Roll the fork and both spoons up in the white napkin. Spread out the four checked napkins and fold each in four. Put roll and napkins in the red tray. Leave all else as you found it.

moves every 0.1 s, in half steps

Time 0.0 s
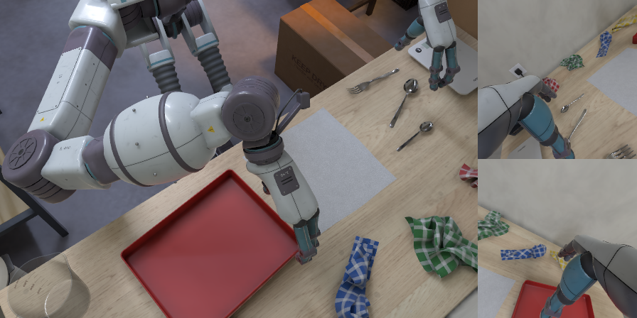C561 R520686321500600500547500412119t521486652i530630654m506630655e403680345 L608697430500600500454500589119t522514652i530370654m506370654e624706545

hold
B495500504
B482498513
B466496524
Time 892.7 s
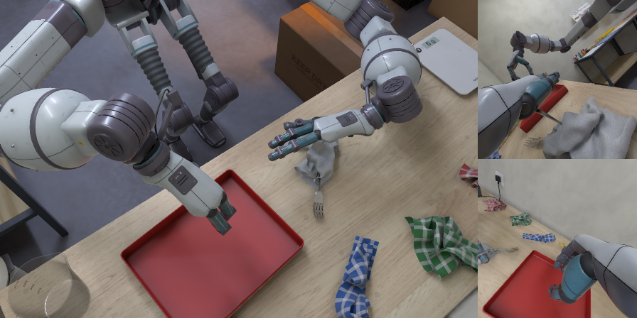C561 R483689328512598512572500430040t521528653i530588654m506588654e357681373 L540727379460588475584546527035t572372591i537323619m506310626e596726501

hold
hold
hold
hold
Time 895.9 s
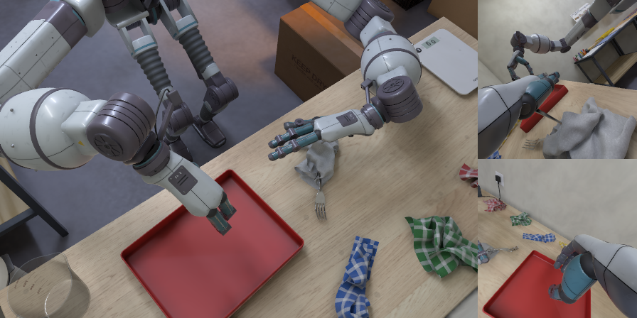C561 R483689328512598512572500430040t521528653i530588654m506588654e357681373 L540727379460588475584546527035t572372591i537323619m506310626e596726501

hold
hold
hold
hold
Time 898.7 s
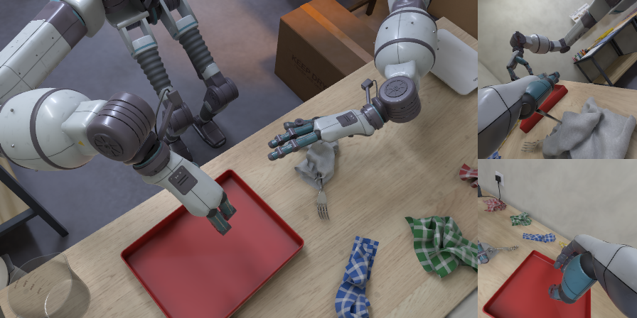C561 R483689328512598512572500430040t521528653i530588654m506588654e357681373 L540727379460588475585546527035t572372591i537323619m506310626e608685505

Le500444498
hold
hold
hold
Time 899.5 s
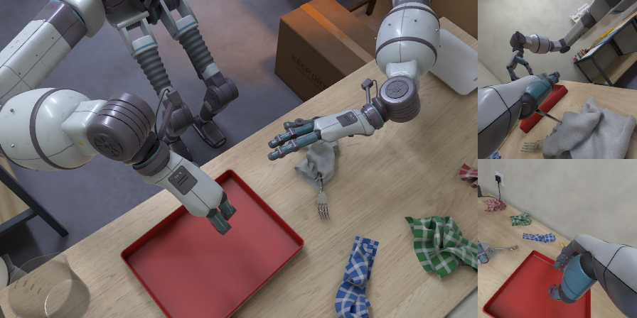C561 R483689328512598512572500430040t521528653i530588654m506588654e357681373 L540727379460588475585546527035t572372591i537323619m506310626e608678504

L498512498
L498516500
L500518500
L500520496500500502500
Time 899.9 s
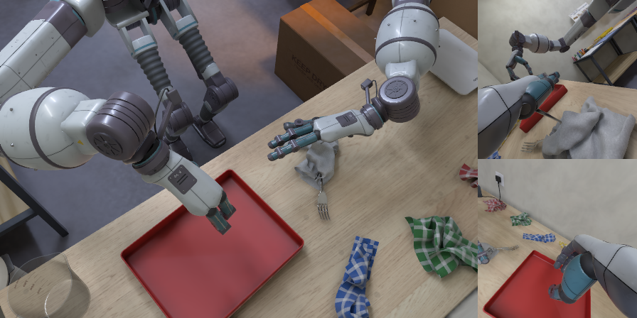C561 R483689329512598512572500430040t521528653i530588654m506588654e357681373 L540727379461589475585545527035t572372591i537323619m506310626e607678504

L499522490
L497524486
L498524484
L500524482
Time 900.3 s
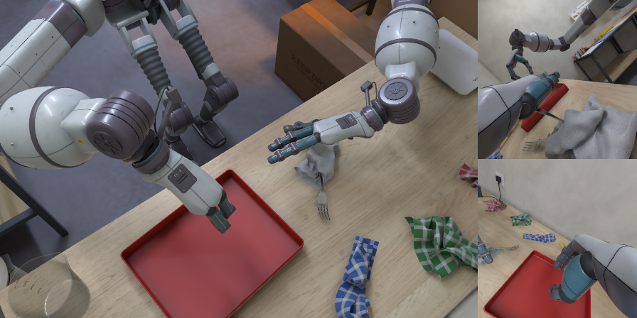C561 R483689329512599512572500430040t521528653i530588654m506588654e357681373 L540727377462589474585545527035t572372591i537323619m506310626e607679503

L498524482
L498524484
L495520485
L497514486t501500500
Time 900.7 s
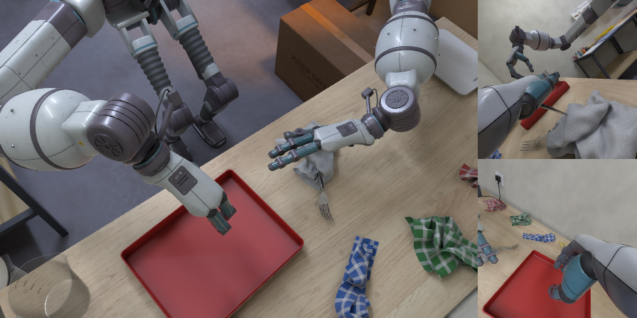C561 R483689329512599512572500430040t521528653i530588654m506588654e357681373 L540729374461589475585545527035t572372592i537323619m506310626e606680500

L497516486
L498520484t499499500
L498520484
L498514484
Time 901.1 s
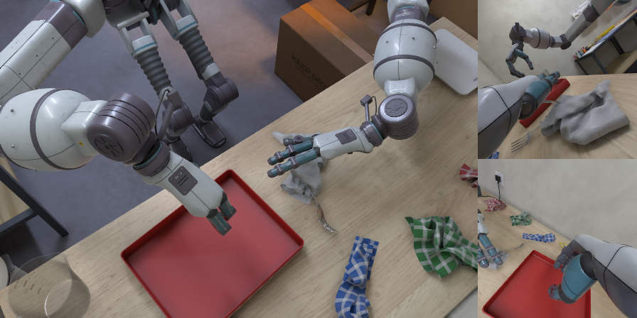C561 R483689328512598512572500430040t521528653i530588654m506588654e357681373 L540733370460588475585546527035t573372591i537323619m506310626e605683497

L499506486t501501500
L499510490
L498514496t499500500
L500512498t499500500
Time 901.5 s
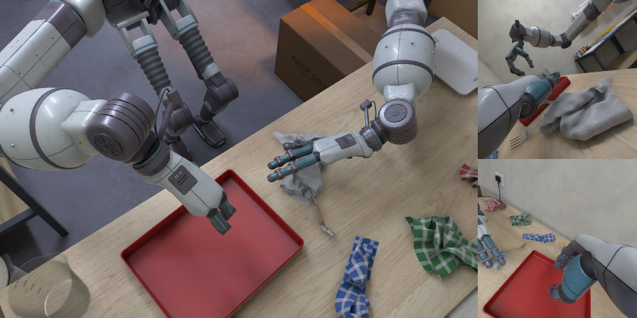C561 R483689328512598512572500430040t521528653i530588654m506588654e357681373 L540735369460588475584546527035t573372591i537323619m506310626e604685495

hold
hold
hold
hold
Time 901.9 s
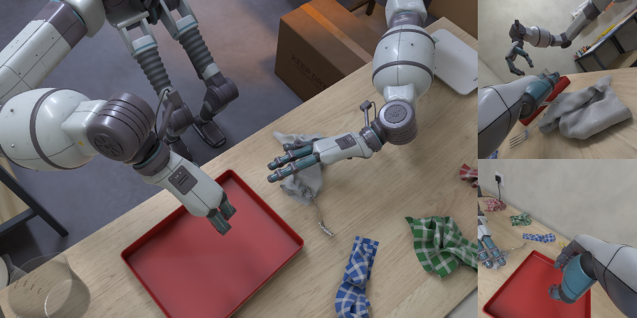C561 R483689328512598512572500430040t521528653i530588654m506588654e357681373 L540735369460588475584546527035t572372591i537323619m506310626e604685495

hold
hold
hold
hold
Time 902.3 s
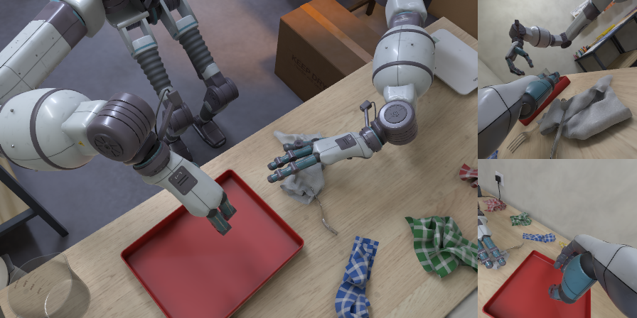C561 R483689328512598512572500430040t521528653i530588654m506588654e357681373 L540735369460588475584546527035t572372591i537323619m506310626e604685495

hold
hold
hold
hold
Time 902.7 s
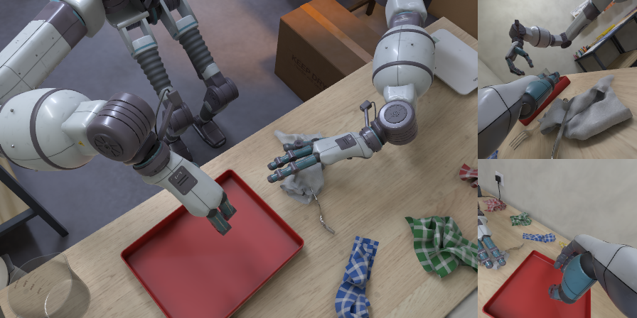C561 R483689328512598512572500430040t521528653i530588654m506588654e357681373 L540735369460588475584546527035t572372591i537323619m506310626e604685495

R514506501498494500500t500499500i500502500m500502500 L500496500
R528512501498486502500t500498500 L502492502e501506506
R542520502498480504500 L504486502e501510506
R550522501496476502500 L506484503e501510506
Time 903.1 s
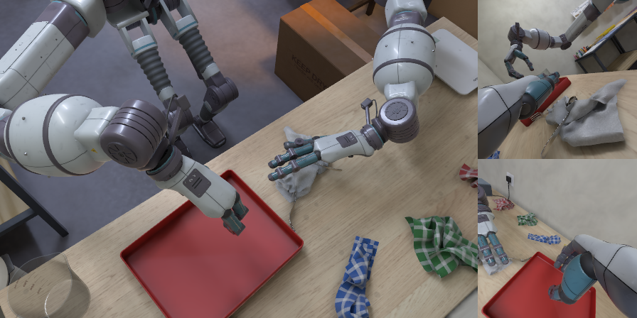C561 R489692329509599512579500439043t521526653i530590654m506590654e362682371 L540733369460588475584546527035t572372591i537323619m506310626e604686495

R556526503496472502500 L504482502e502506504
R558528503496470502500 L506480505e503504508
R562530504496468504500 L508478505e503506508
R564528504494468503500 L510476505e503506508
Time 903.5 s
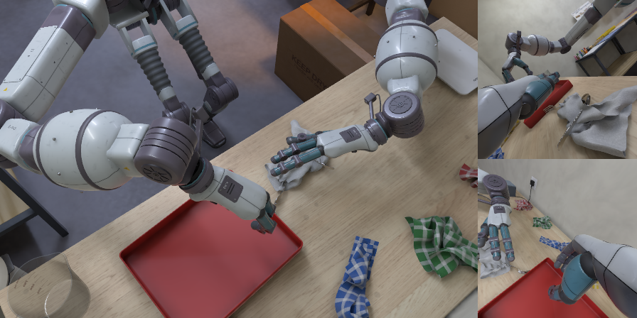C561 R502698329505599510591500458044t521526653i530590654m506590654e373684367 L541728370460588475584546527035t572372591i537323619m506310626e604687497

R562528506494468501500 L507478507e503506510
R558526505496468502500 L507476507e503504510
R550522505496470502500 L507478507e501508506
R544520506496474500500 L507480507e501508506
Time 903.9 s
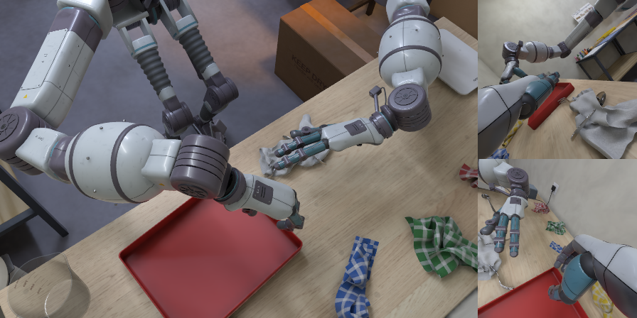C561 R513703330501600508598500479044t521526653i530590654m506590654e385687364 L543724371460588475584546527035t572372591i537323619m506310626e605688498

R538516506496478500500 L509484509502498500500e503508510
R533514507498478500500 L511482509502496500500e505506513
R531512507498480500500 L515482511502492500500e508502521
R531514507498480500500 L517482512502488498500e511496531
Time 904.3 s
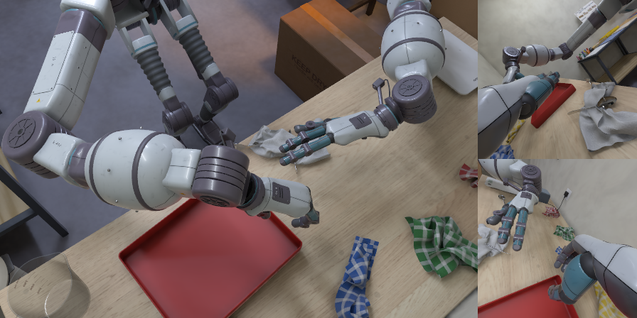C561 R520706331500600506600500495044t521526653i530590654m506590654e393689363 L546720373461588474583546531035t572372591i537323619m506310626e606690501

R529512507498478500500 L519482516504482498500e513490533
R529514509498478500500 L518482518506480499500e514478540
R529512509496480498500 L522480520508476497500
R529512509498480500500 L522480520508472497500
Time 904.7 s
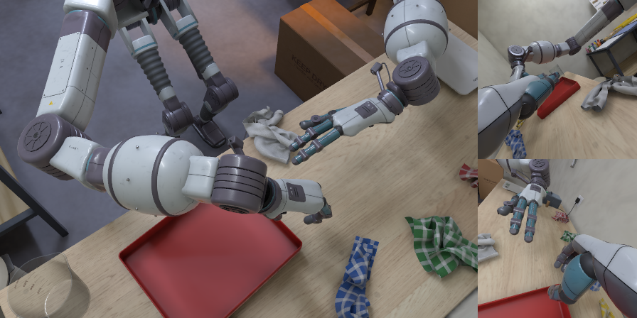C561 R527709333500600504599499510044t521526653i530590654m506590654e401690362 L550717377467591474578542547035t572372591i537323619m506310626e609685509

R528512507498480500500 L524480522508470497500
R528512507498480500500 L526482525508468497500
R528512507498480500500 L526480523510466497500
R526510506498482500500 L526482523510466497500e507442549
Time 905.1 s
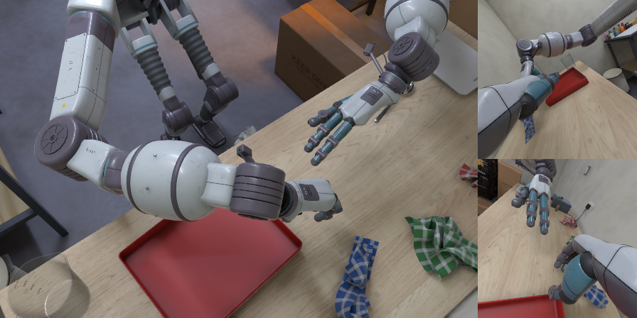C561 R532711334500600503597500525044t521526653i530590654m506590654e409691362 L556713382476593474565536567035t572372591i537323619m506310626e612676520

R524510506498482500500 L526482523511466495500e504436545
R522510506498482500500e518502504 L526482525511464495500e500432546
R521508508498484500500e530496501 L524482522511464495500e496430540
R520508506498484500500 L526484523511464495500e494432538
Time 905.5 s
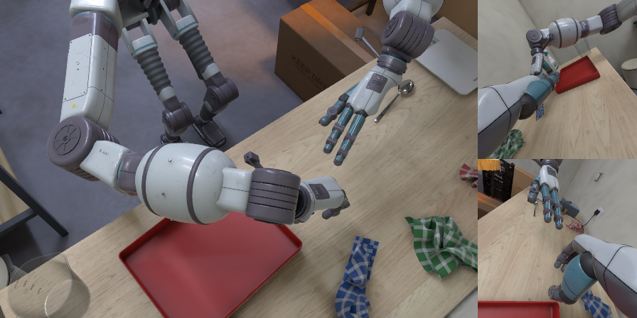C561 R536713335500600502593500536044t521526653i530590654m506590654e415692362 L561710386485596476549529583035t572372591i537323619m506310626e612662529

R520506506498484500500 L524484520511466495500e491434529
R516508503498486500500 L522488520510468497500e490442523
R514508503498488500500 L520488518508468497500
R514504503500490500500 L521486516509470495500e493466515
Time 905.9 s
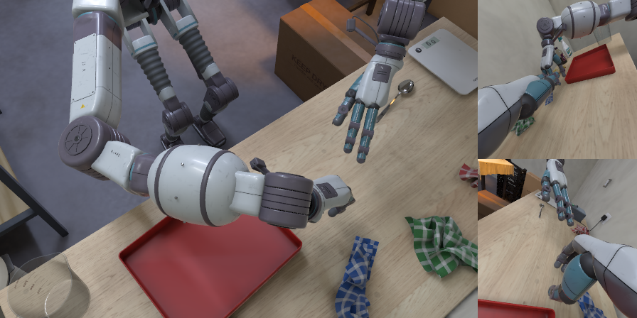C561 R540715336500600500589500546044t521526653i530590654m506590654e421692363 L567707391493598481525521595035t572372591i537323619m506310626e610650535

R512504505500492500500 L517490516509474495500e497486510
R508504503498492500500 L517492514508476497500e499492510
R508504503498494500500 L513494511506480497500e499496506
R504502502500496500500 L511494509504484496500e500498504
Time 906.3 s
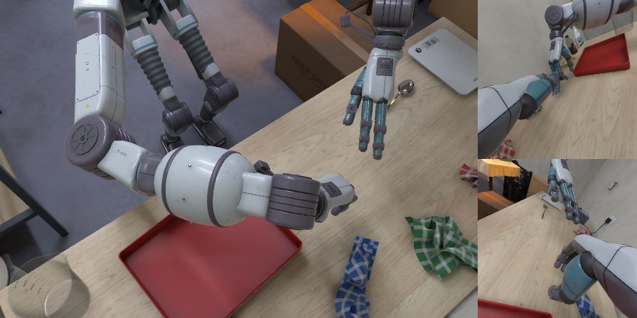C561 R542715337500600500586500551044t521526653i530590654m506590654e424692363 L571705394498599485509515598035t572372591i537323619m506310626e610648537

R502500500
hold
L500502500502500500500
hold
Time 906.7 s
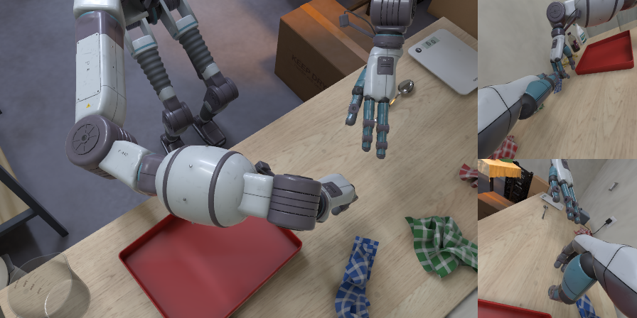C561 R542715337500600500586500551044t521526653i530590654m506590654e425692363 L572705394499599486507514599035t572372591i537323619m506310626e610648537

L500500500
hold
Lt501500501i500500501
Lt515511507i499506509m500504504
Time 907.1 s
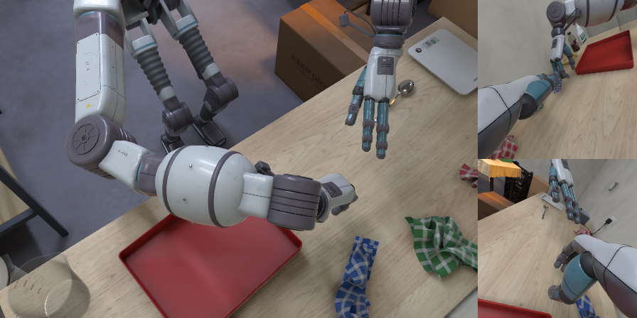C561 R542715337500600500586500551044t521526653i530590654m506590654e425692363 L572705394499599486507514599036t574373592i537323619m506310626e610648537

Lt527542527i496516517m500519515
Lt513578548i494534527m500536523
Lt470603553i494534523m500548521
Lt430595535m500534512
